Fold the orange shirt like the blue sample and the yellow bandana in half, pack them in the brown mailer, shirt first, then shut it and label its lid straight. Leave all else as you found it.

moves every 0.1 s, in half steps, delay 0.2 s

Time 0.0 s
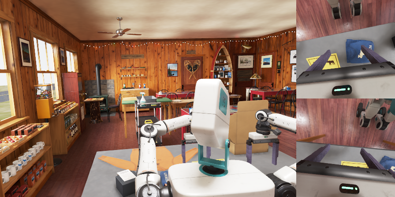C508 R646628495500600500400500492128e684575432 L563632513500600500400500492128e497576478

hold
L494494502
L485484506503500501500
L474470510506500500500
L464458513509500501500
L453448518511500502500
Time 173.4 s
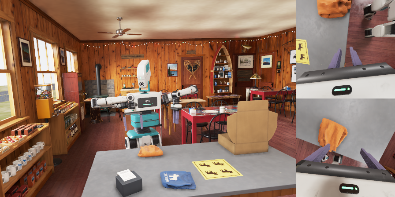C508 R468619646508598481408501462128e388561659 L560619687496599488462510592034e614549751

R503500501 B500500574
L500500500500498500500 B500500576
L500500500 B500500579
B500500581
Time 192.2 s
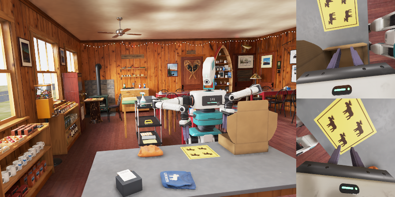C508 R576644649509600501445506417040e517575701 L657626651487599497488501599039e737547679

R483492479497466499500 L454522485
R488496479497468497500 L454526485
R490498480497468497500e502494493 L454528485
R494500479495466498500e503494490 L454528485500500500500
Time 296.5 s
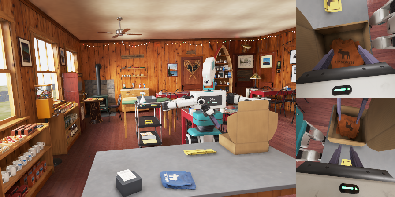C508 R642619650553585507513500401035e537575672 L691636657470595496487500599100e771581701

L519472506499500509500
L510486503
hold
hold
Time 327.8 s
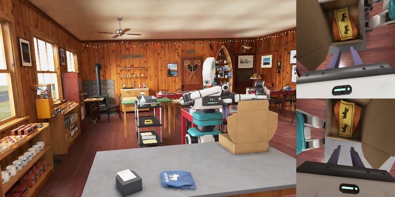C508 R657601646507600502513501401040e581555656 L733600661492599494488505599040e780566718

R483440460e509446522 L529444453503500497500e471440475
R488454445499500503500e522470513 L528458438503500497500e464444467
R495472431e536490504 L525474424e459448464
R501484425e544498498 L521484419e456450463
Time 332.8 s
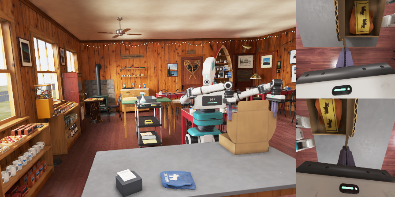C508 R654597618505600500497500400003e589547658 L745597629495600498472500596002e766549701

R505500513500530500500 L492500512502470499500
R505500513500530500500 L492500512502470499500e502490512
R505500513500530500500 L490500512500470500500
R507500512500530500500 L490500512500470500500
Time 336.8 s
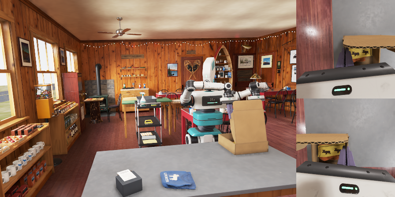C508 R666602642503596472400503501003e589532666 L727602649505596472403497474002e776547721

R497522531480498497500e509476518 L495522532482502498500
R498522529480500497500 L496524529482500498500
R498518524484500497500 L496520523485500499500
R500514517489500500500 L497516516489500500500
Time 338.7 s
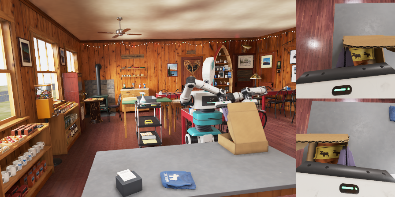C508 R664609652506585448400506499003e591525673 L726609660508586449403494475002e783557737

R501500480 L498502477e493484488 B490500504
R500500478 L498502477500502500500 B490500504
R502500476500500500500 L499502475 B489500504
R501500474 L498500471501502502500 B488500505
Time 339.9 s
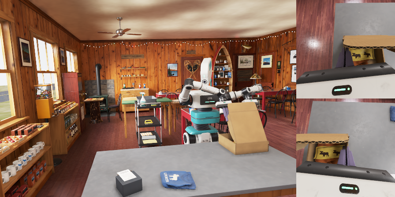C508 R665609652506585448400506498003e589529682 L727609660508586449403494475002e777551746

R496500467500502500500e497502497 L494502462500502500500e486486473 B484500507
R497500465500502500500 L496502461500504500500 B483500507
R497500463500502500500 L495502459 B483499507
R497500465500502500500 L493502460500502500500 B483499507
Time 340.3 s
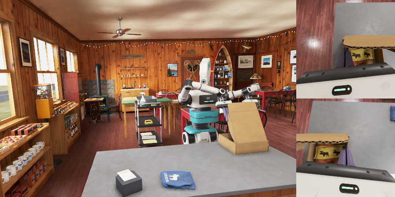C508 R665609653506586449400506498003e589531687 L727609661508586449404494474002e774549749

R495500464500502500500 L493500460500502500500 B483500507
R497500465500504500500 L495500459500504500500 B483500506
R497500465 L495500459500504500500 B484500506
R495500465500502500500 L495500459 B484500507
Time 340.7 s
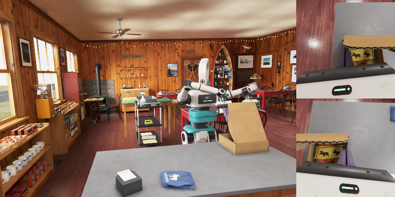C508 R665609653507586449400506498003e588533692 L727609661508586450404494474002e769548753

R495500465500502500500 L495502459498504501500 B484500507
R498500467500502500500 L496502461 B484500507
R496500467500502500500 L494502462498502501500e482494475 B484500506
R496500467500502500500 L494500462500502500500 B484500506
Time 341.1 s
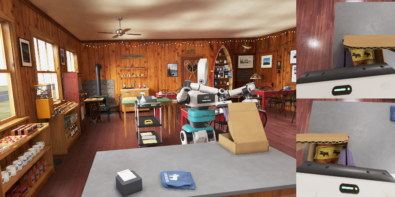C508 R666609653507586449400506498003e589535697 L727609661508586450403494475002e765548756

R495500470500502500500 L494500462500504500500 B485500506
R496500472500504500500 L493500464 B486500506
R496500472 L494500466498502501500 B487500506
R496500472500502500500 L494500468498502501500 B487500505
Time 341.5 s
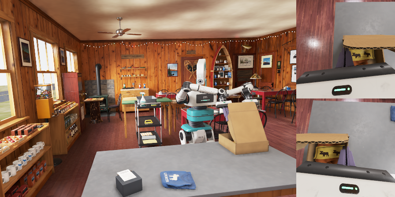C508 R665609653506586449400506498003e589537701 L727609661508586450403494475002e760547760

R496500474500502500500 L494500468498504501500 B487500505
R495500476500502500500 L493500471 B488500505
R496500478500502500500 L494500472 B489500504
R497498480500502500500 L495500474500502500500 B490500504
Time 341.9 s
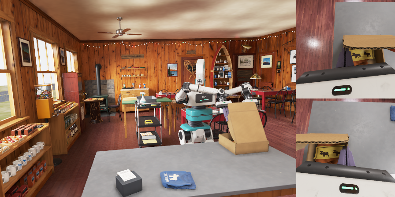C508 R665609653506586449400506498003e589539705 L727609661508586450403494475002e756548762

R495500482500502500500 L493500477 B491500504
R497500482 L495500481498502501500 B492500503
R496500484500502500500 L495500482 B493500503
R497500486 L494500483500502500500 B494500503
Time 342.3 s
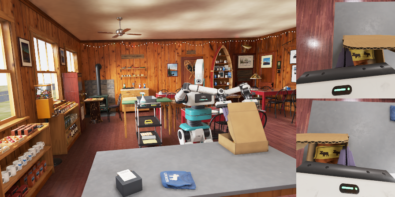C508 R665609653506586449400506498003e589540708 L727609661508586450403494475002e752549764

R498500488 L494500485 B495500502
R496500491 L496502489498502501500 B496500501
R497500493500502500500 L495502491 B497500501
L495500493 B497500501
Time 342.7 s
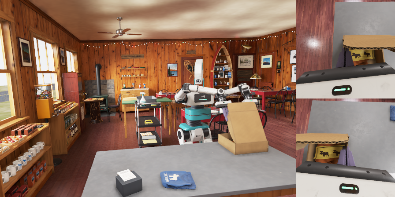C508 R665609653506586449400506499003e590541710 L727609661507586450403494475002e749549764

R499498496 L496500495
hold
R498500501 L496500500
hold
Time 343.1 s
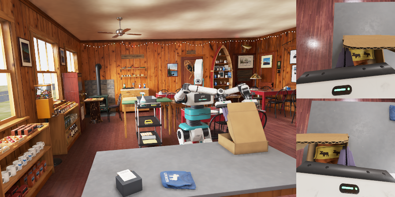C508 R664609653506586449400506499003e590541711 L726609660507586450403494475002e748550765

R500500500
L498500501500502500500
hold
hold
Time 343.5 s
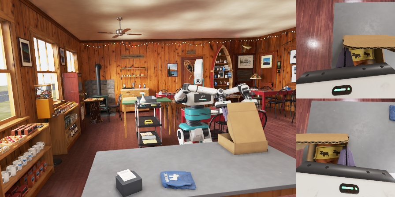C508 R664609653506586449400506499003e589541711 L726609660507586450403494475002e748550764

R500500500 L500500500500500500500
hold
R500498500e501504502 L500498500e498504501
Re500510504 Le498510501
Re500514504 Le498514501
Re500516504 Le496516501
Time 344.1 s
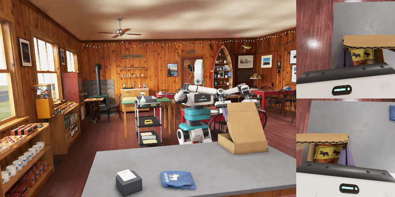C508 R664609653506586449400506499003e589542711 L726609660507586450403494476002e748550764

Re500520506 Le494520502
Re501522508 Le494524502
Re501524508 Le494524502
Re501526508 Le494524500
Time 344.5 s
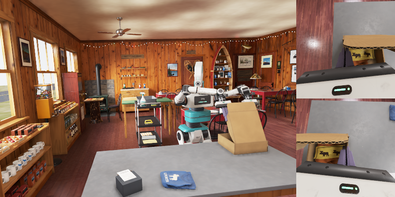C508 R664609653506586449400506499003e589546712 L726609660507586450403494476002e747554765

Re503526507 Le492526501
Re504526509 Le492526501
Re503524507 Le492524501
Re503522507 Le494522500
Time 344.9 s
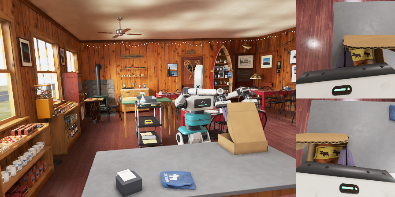C508 R664609653506586449400506499003e590551714 L726609660507586450403494476002e745559765

Re502520506 Le494518500
Re502516506 Le496514501
R500502500 L500502500
Re501506502 Le501506502
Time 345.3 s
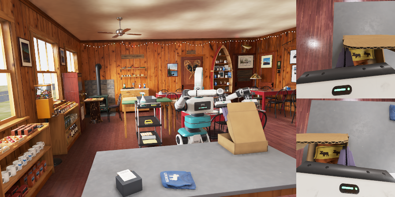C508 R664609653506586450400506499003e590557715 L726609660507586450403494476002e743564764

hold
L499500498
hold
hold
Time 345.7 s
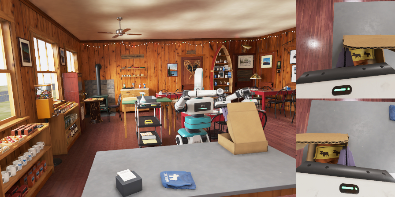C508 R664609653506586449400506499003e591558716 L726609661507586450403494476002e743566765

hold
R501504502497500499500 L499504503496500500500
R500508506493500498500 L500508506494498500500
R499510509491500499500 L499512509491498499500
R501514513489502498500 L499516513489498500500
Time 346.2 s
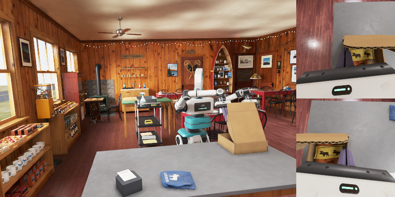C508 R664610653506586449400507499003e590558716 L726609661508586449403494476002e743566765

R499518515486502497500 L497520516487498499500
R499520520484500497500 L498522518485500499500
R497522520485500499500 L499524520485500499500
R498522518487500499500 L499526520487500499500
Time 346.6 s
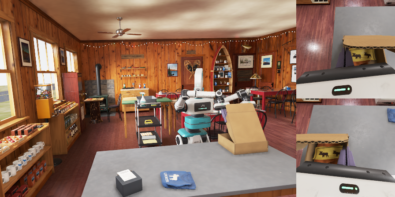C508 R663613656507580441400508499003e586557716 L725612663509581441403493475002e750567771

R497524516486500497500 L496526519487500499500
R497524516484500497500 L496528519485500499500
R498524518485500499500 L498528518485500499500
R497524516487500499500 L499528515487500499500
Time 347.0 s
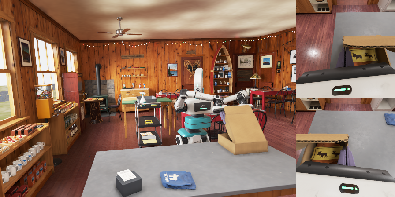C508 R663618660508572431400509497003e584555717 L725617667510572432403491477002e756569778

R497526514487500499500 L499530513486500497500
R497528514485498499500e514498503 L499530513486502497500
R498526511485498501500 L501530515488502496500
R498524511486498503500 L502530512487502494500
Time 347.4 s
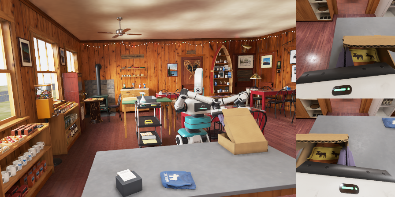C508 R662623663509563423401510496003e585555717 L724623671511562423403490478003e761574783

R495528510484498502500 L502532510487504494500
R497528510485498501500 L502532510487502494500
R498524507488498502500 L501528508490502495500e509522507
R498522507490498502500 L500524506492502497500e506516504
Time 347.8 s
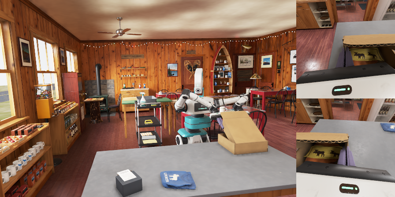C508 R662629666511552415401508493003e590556717 L725629674512552415402492482003e765581787

R498516505492498501500 L500518504495502498500e503514501
R500512504494500502500 L501514504497500499500
R501506502498500501500 L501508502500500500500
hold
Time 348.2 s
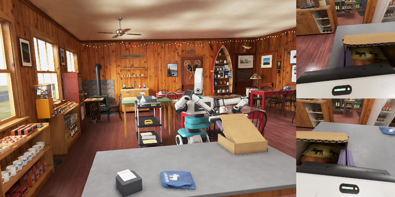C508 R661634667511544411401507491003e595559716 L725633675512544411402494483002e767586788

hold
hold
R500500500500500500532 L500504500
hold
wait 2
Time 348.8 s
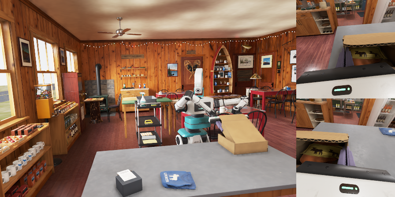C508 R661635668511543410401506491003e595559716 L725634675512543411402494484002e767586788

hold
hold
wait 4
R498496507
R498490518
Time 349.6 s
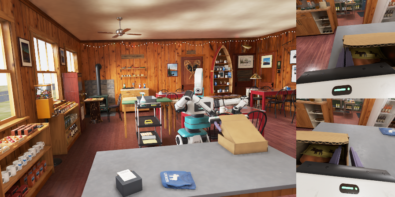C508 R661635668511543411401506491035e595559716 L725634675512543411402494484002e767587788

R496484529
R494480541503500501500e499478515
R491476548504498499500e489472517
R486476548506498493500e475476512
